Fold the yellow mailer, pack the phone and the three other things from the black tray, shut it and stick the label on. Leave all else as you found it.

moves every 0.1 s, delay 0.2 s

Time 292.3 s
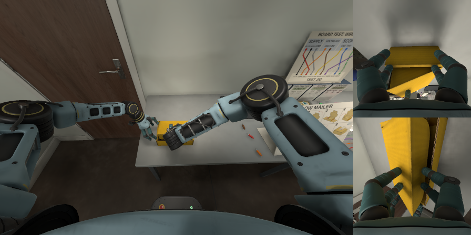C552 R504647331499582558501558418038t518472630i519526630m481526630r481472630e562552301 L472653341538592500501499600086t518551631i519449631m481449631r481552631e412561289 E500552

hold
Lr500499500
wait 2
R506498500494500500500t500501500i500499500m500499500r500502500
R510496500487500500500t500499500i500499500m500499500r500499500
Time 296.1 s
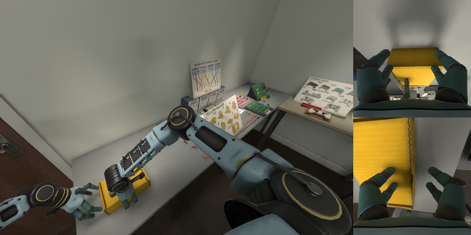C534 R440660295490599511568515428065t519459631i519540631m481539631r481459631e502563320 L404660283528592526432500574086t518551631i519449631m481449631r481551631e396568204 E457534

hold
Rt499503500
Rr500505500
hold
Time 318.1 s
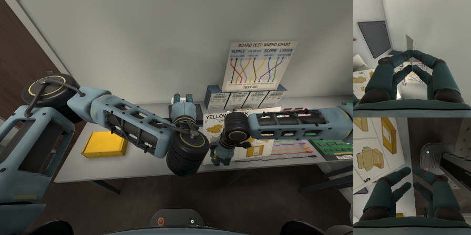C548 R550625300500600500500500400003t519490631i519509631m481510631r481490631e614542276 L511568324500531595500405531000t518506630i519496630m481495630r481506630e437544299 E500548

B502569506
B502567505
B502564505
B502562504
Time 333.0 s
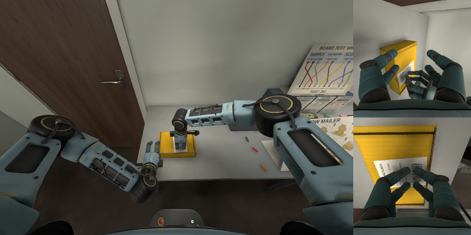C548 R512650327500600501502501400004t519490631i519510631m481509631r481489632e573558300 L479637315498553585499415553057t518537631i519463631m481463631r481537631e419570291 E500548

R500506499e497503500
Re497500500
Rt500499500
hold
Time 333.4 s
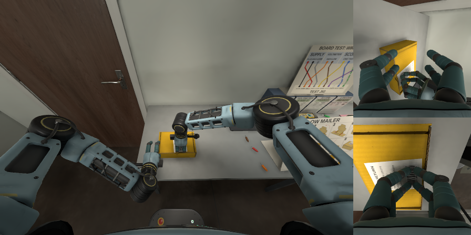C548 R512652327500600501502501400003t519491631i519510631m481509631r481491631e572559300 L480637315498553585499415553057t518537631i519463631m481463631r481537631e419570291 E500548

Rt500499500
hold
Rt500498501m500501500
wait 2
R510486497t500484501i500512500m500513500r500485501
R522469496t500473500i500524500m500524500r500470500
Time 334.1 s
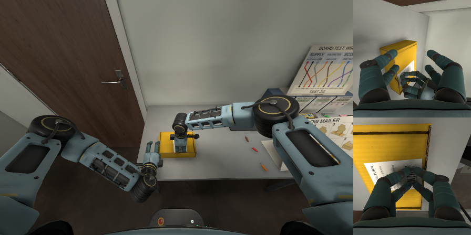C548 R512653327500600501502501400003t519491631i519510631m481510631r481490631e572559300 L480638315498553585499415553057t518537631i519463631m481463631r481537631e419570291 E500548

R536458495t500470499i500525500m500525500r500469499
R546457493t500483499r500482499
R552461491t500495500r500494500e551472483
R554462491i500504500e549473479
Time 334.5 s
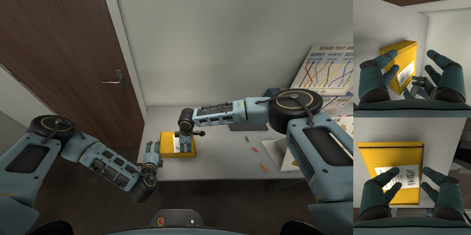C548 R523640325500600501502501400057t519461631i519534631m481534631r481462631e584551298 L480638315498553585499415553057t518537631i519463631m481463631r481537631e419570291 E500548

R555463491r500501500
R551465492t500501500r500501500
R536475494
R519487496
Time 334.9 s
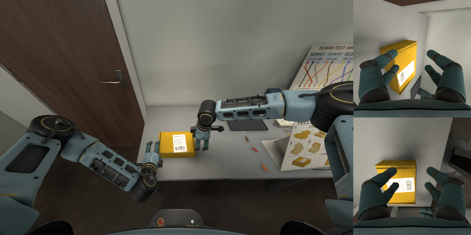C548 R539629323500600501502501400058t519462631i519537631m481536631r481462631e601543290 L479637315498553585499415553057t518537631i519463631m481463631r481537631e419570291 E500548

hold
hold
hold
R500499499
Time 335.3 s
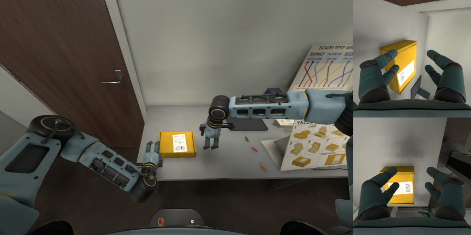C548 R544626322500600501502501400058t519463631i519537631m481536631r481463631e605542287 L479637315498553585499415553057t518537631i519463631m481463631r481537631e419570291 E500548

hold
hold
R501499499
hold
hold
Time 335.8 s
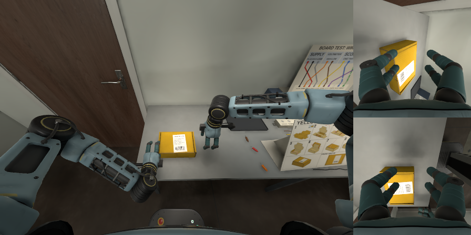C548 R544626322500600500502500400058t519463631i519537631m481536631r481463631e605541287 L479637315498553585499415553057t518537631i519463631m481463631r481537631e419570291 E500548

hold
L485491506e476496488
L471483514e453494473
L458477521e438491459
L455476523e439488453
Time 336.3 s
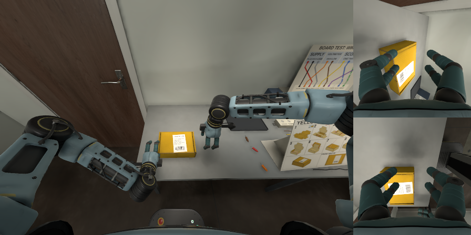C548 R544626322500600500502500400058t519463631i519537631m481536631r481463631e605541286 L475635317498553585499415553057t518537631i519463631m481463631r481537631e412569287 E500548

L454475523e446484451
L457476521
L470482515
hold
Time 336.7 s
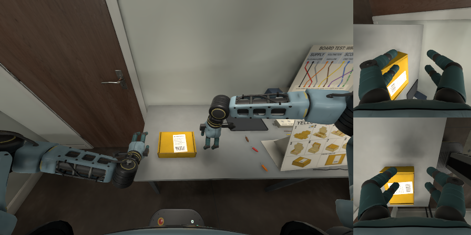C548 R544626322500600500502500400058t519463631i519537631m481536631r481463631e606541287 L459626326498553585499415553057t518537631i519463631m481463631r481537631e394564272 E500548

hold
hold
hold
hold
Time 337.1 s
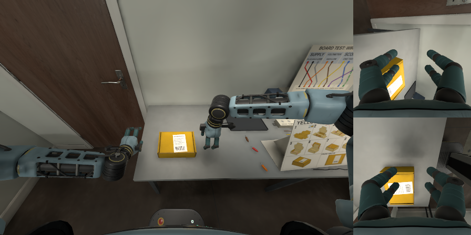C548 R544626322500600500502500400058t519463631i519537631m481536631r481463631e606541287 L457625327498553585499415553057t518537631i519463631m481463631r481537631e391562267 E500548

hold
hold
L500499498
hold
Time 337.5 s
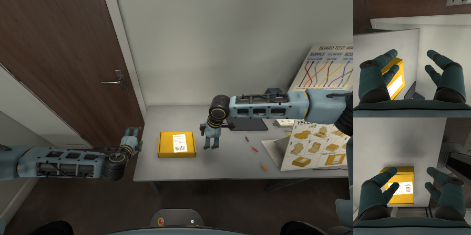C548 R544626322500600500502500400058t519463631i519537631m481536631r481463631e606541287 L457625327498553585499415553057t518537631i519463631m481463631r481537631e391562268 E500548

hold
hold
L500500499
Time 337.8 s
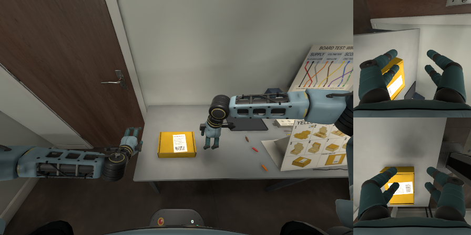C548 R544626322500600500502500400058t519463631i519537631m481536631r481463631e606541287 L457625327498553585499415553057t518537631i519463631m481463631r481537631e391562267 E500548

done
